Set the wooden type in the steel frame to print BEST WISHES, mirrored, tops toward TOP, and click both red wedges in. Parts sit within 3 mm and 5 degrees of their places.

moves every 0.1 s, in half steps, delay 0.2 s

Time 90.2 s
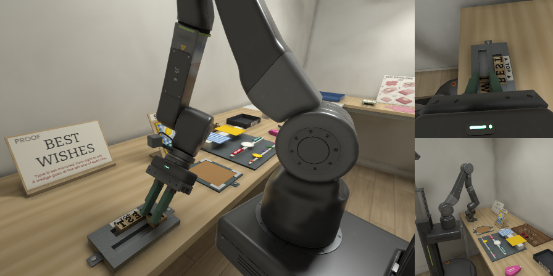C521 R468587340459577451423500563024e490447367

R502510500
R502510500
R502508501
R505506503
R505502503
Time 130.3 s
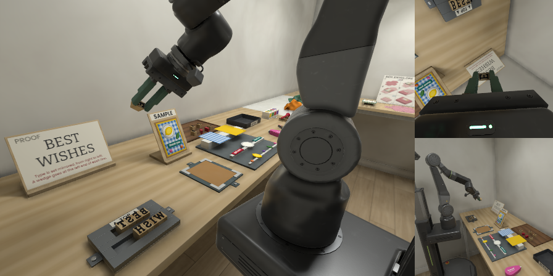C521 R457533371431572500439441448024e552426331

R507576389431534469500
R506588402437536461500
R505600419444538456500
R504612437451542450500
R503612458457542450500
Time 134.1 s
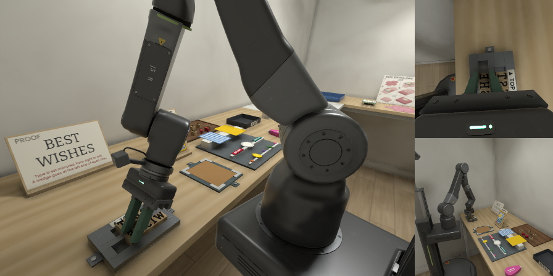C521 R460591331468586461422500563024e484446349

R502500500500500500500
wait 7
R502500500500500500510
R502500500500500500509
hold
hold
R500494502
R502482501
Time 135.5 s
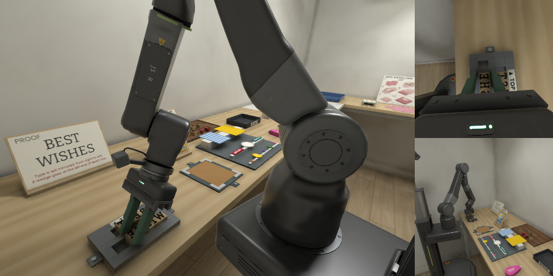C521 R460591331469587461422500563033e484446349

R506468507500504500500
R512460534502520501500
R518460566505540505500
R525464597505558505500
R531466614503570505500
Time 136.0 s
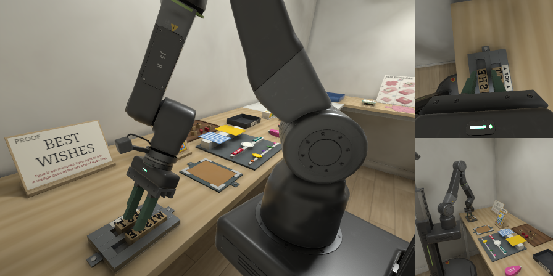C521 R462584336464587466429499571033e492441348

R533470622503576505500
R532472626503576505500
R532472626505574505500
R534472626509568504500
R536472625518554500500
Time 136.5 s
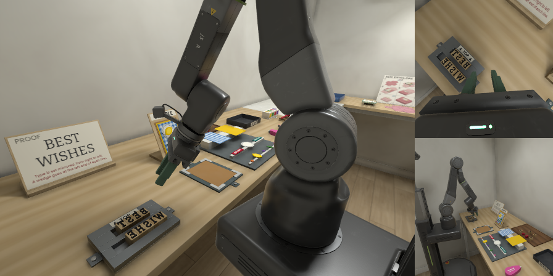C521 R469576368447585499488494599033e512433357

R535474621528542496500
R526480593527528492500
R519486563520518491500
R514488550519514492500
R516488550516514490500
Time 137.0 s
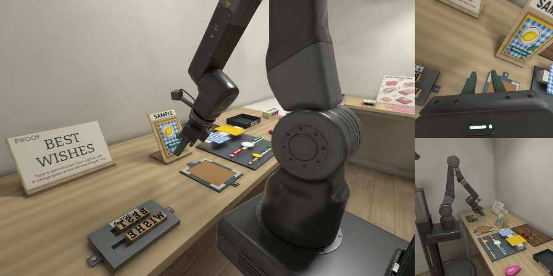C521 R478570397455583534527476593033e523431358

R516488550516512490500
R519486553516514490500
R528480582520530491500
R540476618523548493500
R544472635520562499500
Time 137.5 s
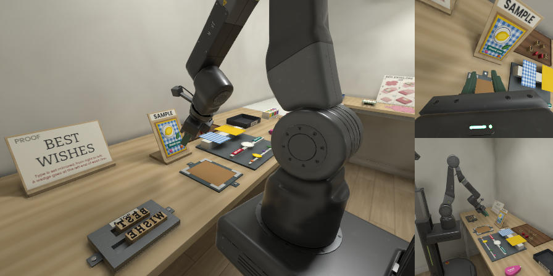C521 R483567411469579552537460584033e523431358

R547474637515570511500
R542474636515574519500
R540476636516572523500
R536482635516568523500
R532486636516564525500
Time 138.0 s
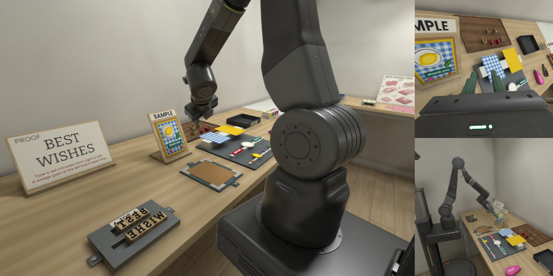C521 R494560447503569572579454541033e520435370

R528494635516560525500
R525506634516558525500
R521520633518556523500
R516530630518552523500
R513542626518548523500
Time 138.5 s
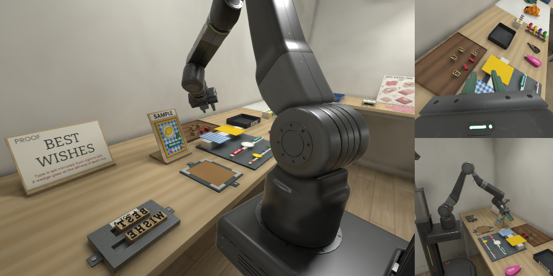C521 R502559484530563571595473484033e516446390

R512550622517546521500
R507560609517540519500
R507564591514534517500
R503562557509526512500
R502558524503516505500
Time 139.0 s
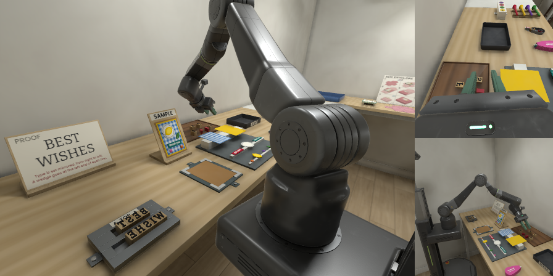C521 R505573516548561563582495443033e511471415

R499542504500508502500
R498524499
R500510498
hold
hold
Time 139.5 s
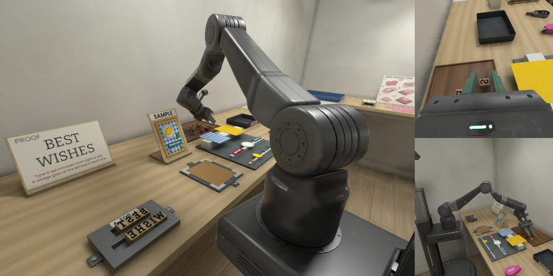C521 R505585521552562559575499434033e509486424

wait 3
R497498497
hold
R499496496
hold
hold
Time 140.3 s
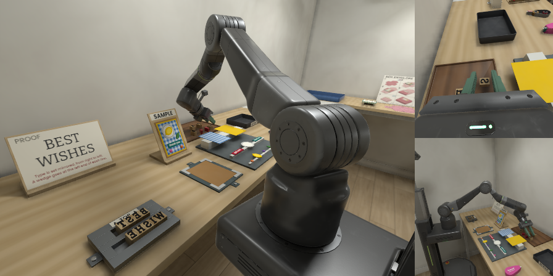C521 R505585521552562559575499434033e509486424

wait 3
R500506498500504500500
R499514496502506500500
R499518496502506500500
R500518498
R500512498
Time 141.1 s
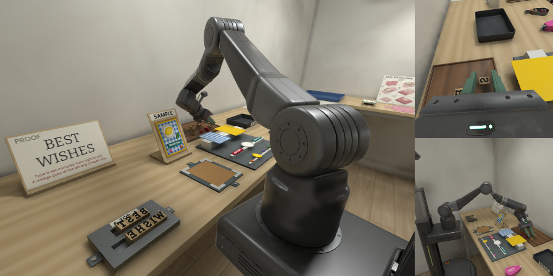C521 R505587521554561558573500432033e508488425

R500508498
hold
hold
hold
R500498498500500502485
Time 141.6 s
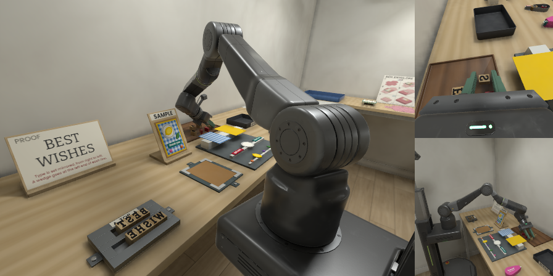C521 R505590521554561558573500431033e508491426

hold
R501496498500500500500
hold
R500498498
hold
R500488498
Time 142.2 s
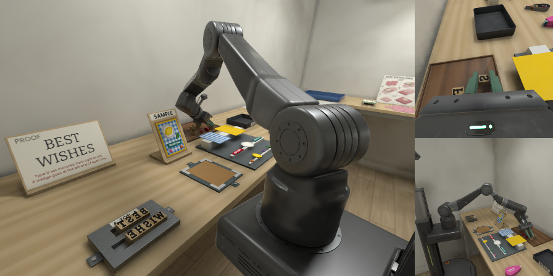C521 R505590521554562557573500431024e508490426

R500470498500500500493
R501448496500496500504
R500430492501492498500
R497418472503482493500
R494412440499470488500
R491416410494462483500
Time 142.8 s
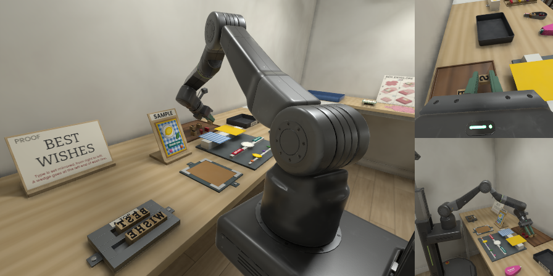C521 R505580521553561559575500434024e509483423

R487428394492456481500
R487442386489454480500
R486454380489452480500
R485466376489450480500
R482480373487448478500
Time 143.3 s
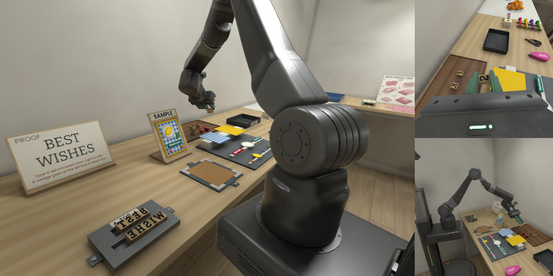C521 R503561501539557572591487461024e513455401

R478494372485444479500
R472504371485442479500
R466512372485438479500
R461518371483434481500
R459520370481436488500
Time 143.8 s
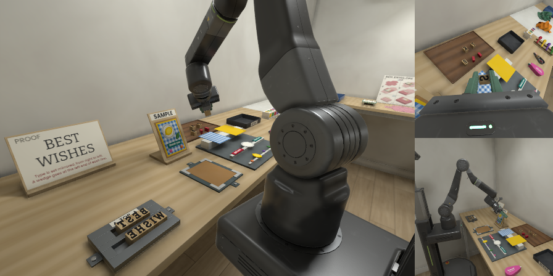C521 R497556464509562578592465517024e519438377

R455520369479440499500
R458520384478452509500
R467518413479468515500
R474514434480478519500
R476514440480480519500e500498490
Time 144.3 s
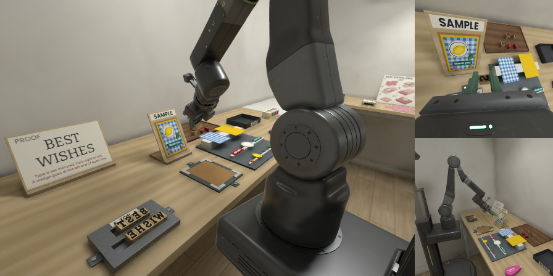C521 R486560429474574562566467567024e526431362

R476512440479482517500e499498494
R470514423479474515500
R459518397478456513500
R452522376482440510500
R448524368489432507500
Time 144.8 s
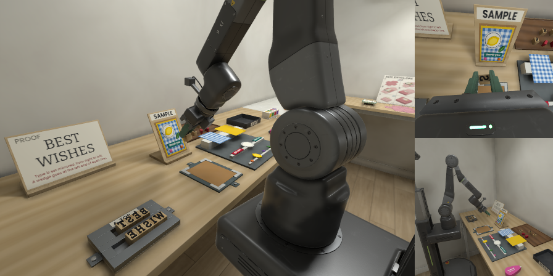C521 R479564411451578540554491584024e527430360

R450524368495428505500
R452526367497426507500
R454526367498426509500
R456524366496428511500
R460524366495432514500
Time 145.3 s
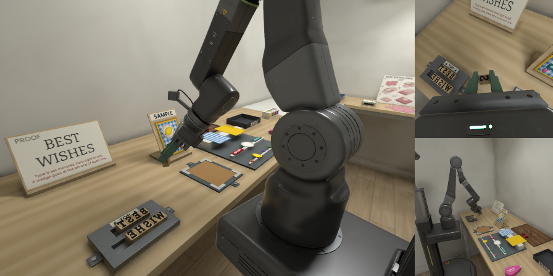C521 R467570376435576496495501600024e518433363

R468526366493434516500
R476526372492440516500
R485524384491448514500
R491528410493460512500
R495534444494474508500
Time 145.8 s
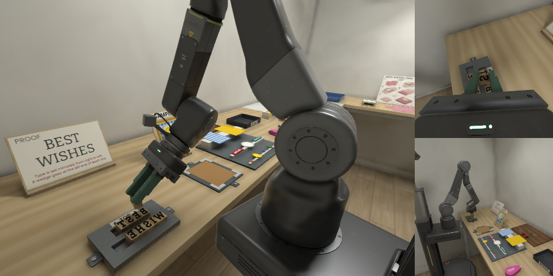C521 R458577340442568454438501578024e495443365

R497534472495486503500
R500524490
R501514498
hold
hold
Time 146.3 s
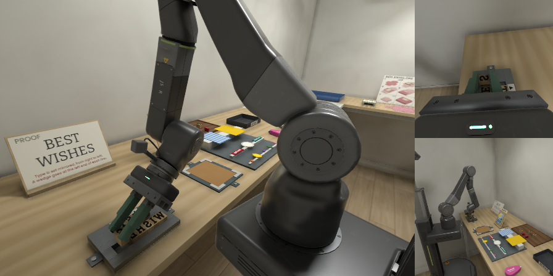C521 R456584326451562439422501563024e479454366

hold
R500500500
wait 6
R504500501
hold
hold
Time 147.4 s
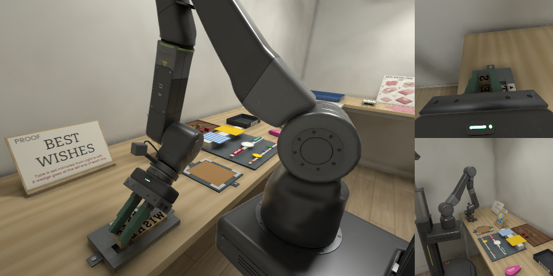C521 R456586326451562439422501563024e479455366

hold
R502500501
R502504501
R502506501
R502508501
R502510500
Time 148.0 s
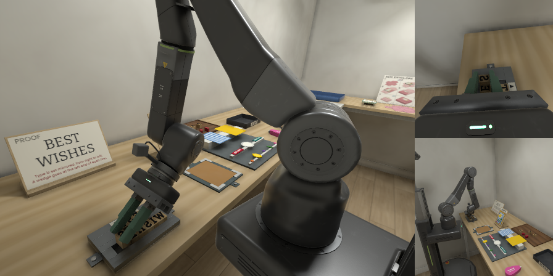C521 R457587326451562439422500563024e478456367

R502510500
R502510500
R502510501
R504508501
R505506503
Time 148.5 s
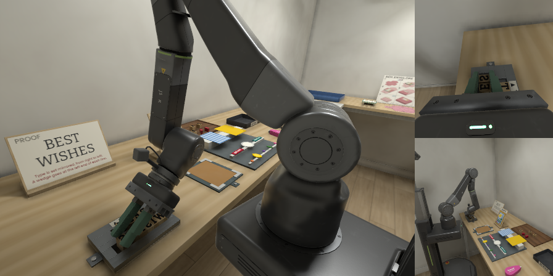C521 R457589326450562439422501563024e476459369

R505504503
R505504503502500500500
R502500500502500500500
hold
hold
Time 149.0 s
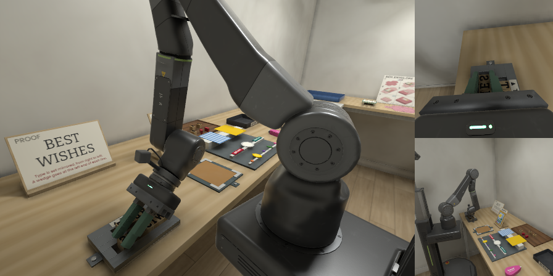C521 R457590327450561439423500563024e475461371

hold
hold
hold
R502500500500500500510
R502500500500500500509
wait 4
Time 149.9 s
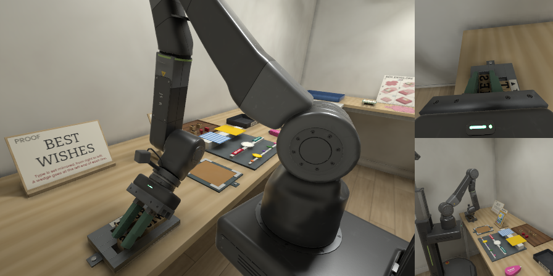C521 R457590327450561439422500563033e475461370

R502492500
R502474500
R506454509500504502500
R518436533499512504500
R531432563497522503500
R543446595492534500500
